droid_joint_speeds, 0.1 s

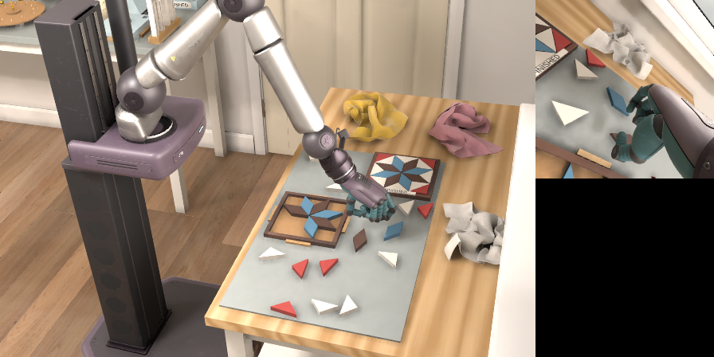R joints -7 49 -13 101 129 10 -125, 612 -9 45, -1 0 -100, 100 -1 -1, 21, tips 16 21 107, 16 72 108, 6 43 74, -10 40 66, -22 39 60. Torso joints 685. Base. Camera 891 -1338 1123, -30 76 -57, 94 32 -7

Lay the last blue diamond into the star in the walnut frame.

[0.17, 0.26, 0.29, -0.44, -0.23, -0.25, 0.18, 0.78, 0.000, 0.000, 0.000, 0.000, 0.000, 0.000, 0.000, 0.000, 0.000, 0.000, 0.000, 0.000, 0.000, 0.000, 0.000, 0.000, 0.000, 0.000, 0.00]
